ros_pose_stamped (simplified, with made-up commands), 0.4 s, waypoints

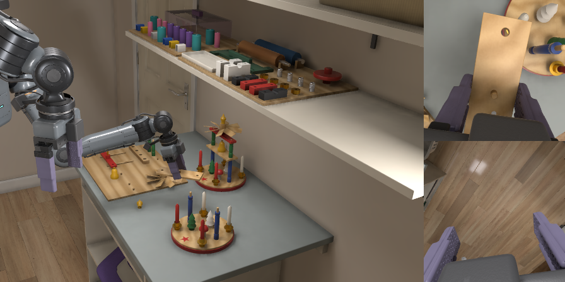R 540 -374 582, 0 0 -100, 0 -100 0, 94. L 547 431 177, 31 0 -95, -4 -100 -2, 53. Base. Camera 1002 -1143 1043, -19 89 -41, 97 22 4
right_pose: {position: {x: 0.5404, y: -0.3741, z: 0.5822}, orientation: {x: 1.000, y: 0.000, z: 0.000, w: 0.000}}
right_gripper: {position: 0.0940}
left_pose: {position: {x: 0.5474, y: 0.4310, z: 0.1773}, orientation: {x: -0.987, y: 0.019, z: -0.157, w: 0.005}}
left_gripper: {position: 0.0533}
base: {forward: 0.0000, left: 0.0000, turn_left: 0.000}

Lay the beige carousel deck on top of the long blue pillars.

right_pose: {position: {x: 0.5401, y: -0.3740, z: 0.5822}, orientation: {x: 1.000, y: 0.000, z: 0.000, w: 0.000}}
left_pose: {position: {x: 0.6393, y: 0.3409, z: 0.1901}, orientation: {x: -0.957, y: 0.251, z: -0.144, w: -0.032}}
left_gripper: {position: 0.0496}
base: {forward: 0.0001, left: 0.0000, turn_left: 0.000}
